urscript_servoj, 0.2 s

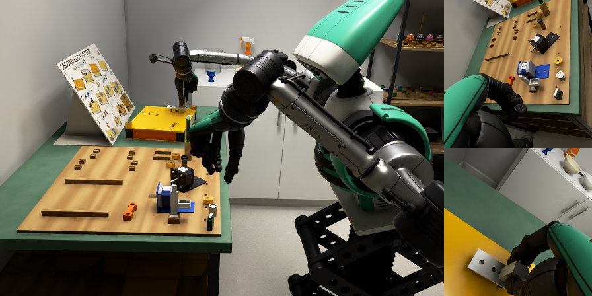R joints 125 64 -102 83 -119 110 -74, 556 -507 940, 1 -2 -100, -11 -99 2, 11, tips 15 34 124, 23 60 125, 6 60 125, -10 43 56, -22 42 51. L joints 150 89 -99 109 122 -90 -26, 421 331 1052, 0 0 -100, -56 83 0, 28, tips 14 -25 124, 23 -68 125, 7 -68 125, -10 -40 66, -21 -39 59. Torso joints 139. Base. Camera 438 1017 1378, -2 -92 -38, -100 1 3
servoj([2.1826, 1.1187, -1.7758, 1.4411, -2.0794, 1.9196, -1.2947]) # right
rq_move(225) # right
set_thumb([0.015, 0.034, 0.124]) # right
set_index([0.023, 0.060, 0.125]) # right
set_middle([0.006, 0.060, 0.125]) # right
set_ring([-0.010, 0.043, 0.056]) # right
set_little([-0.022, 0.042, 0.051]) # right
servoj([2.6185, 1.5508, -1.7363, 1.9086, 2.1316, -1.5685, -0.4585]) # left
rq_move(181) # left
set_thumb([0.014, -0.025, 0.124]) # left
set_index([0.023, -0.068, 0.125]) # left
set_middle([0.007, -0.068, 0.125]) # left
set_ring([-0.010, -0.040, 0.066]) # left
set_little([-0.021, -0.039, 0.059]) # left
set_torso([0.139])
set_base([0.000, 0.000, 0.0000])

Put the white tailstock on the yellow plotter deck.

servoj([2.1811, 1.1197, -1.7752, 1.4491, -2.0815, 1.9225, -1.2772]) # right
rq_move(255) # right
set_thumb([0.015, 0.048, 0.119]) # right
set_index([0.023, 0.052, 0.123]) # right
set_middle([0.005, 0.054, 0.122]) # right
set_little([-0.021, 0.042, 0.051]) # right
rq_move(180) # left
set_middle([0.006, -0.067, 0.125]) # left
set_base([0.000, 0.000, 0.0002])
